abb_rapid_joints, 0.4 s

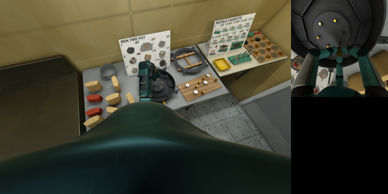R joints 1 22 91 -30 -86 -133, 536 -63 99, 0 0 -100, -60 80 0, 11, tips 0 -15 150, 12 7 150, -12 7 150. Torso joints 730. Base. Camera 90 -1 802, 41 -1 -91, -2 -100 0
MoveAbsJ [1.0,21.7,91.1,-30.4,-86.2,-133.3], vmax, fine, tool0;
g_MoveTo 11.1;
Set_thumb [0.0,-14.7,149.8];
Set_index [11.6,6.7,149.5];
Set_middle [-11.5,6.7,149.5];
Set_torso [729.8];
Set_base [0.0,0.0,0.0];

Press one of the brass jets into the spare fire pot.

MoveAbsJ [1.0,21.6,91.2,-30.4,-86.2,-133.3], vmax, fine, tool0;
g_MoveTo 14.1;
Set_thumb [0.0,8.1,135.0];
Set_index [-16.3,-11.2,125.7];
Set_middle [15.5,-11.3,126.6];
